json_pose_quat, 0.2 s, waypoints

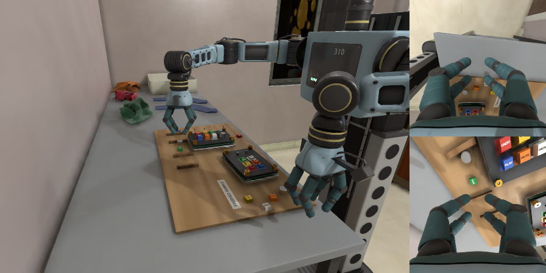R 568 -130 104, 2 6 -100, -92 39 1, 23, tips 19 -20 131, 19 19 131, -19 19 131, -19 -20 131. L 381 313 93, 0 0 -100, 100 9 0, 22, tips 19 19 132, 19 -19 131, -19 -19 131, -19 19 131. Base. Camera 693 629 403, -25 -89 -39, -96 27 0
{"right": {"position": [0.568, -0.130, 0.104], "rotation": [0.025, -0.550, 0.834, 0.021], "gripper": 0.023, "thumb": [0.019, -0.020, 0.131], "index": [0.019, 0.019, 0.131], "middle": [-0.019, 0.019, 0.131], "ring": [-0.019, -0.020, 0.131]}, "left": {"position": [0.381, 0.313, 0.093], "rotation": [0.001, 0.676, 0.737, 0.000], "gripper": 0.022, "thumb": [0.019, 0.019, 0.132], "index": [0.019, -0.019, 0.131], "middle": [-0.019, -0.019, 0.131], "ring": [-0.019, 0.019, 0.131]}, "base": [0.000, 0.000, 0.000]}

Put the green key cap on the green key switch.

{"right": {"position": [0.581, -0.143, 0.080], "rotation": [0.032, -0.307, 0.951, 0.010], "middle": [-0.019, 0.019, 0.130]}, "left": {"position": [0.381, 0.313, 0.092], "rotation": [0.004, 0.676, 0.736, -0.002], "gripper": 0.023, "ring": [-0.019, 0.018, 0.131]}}
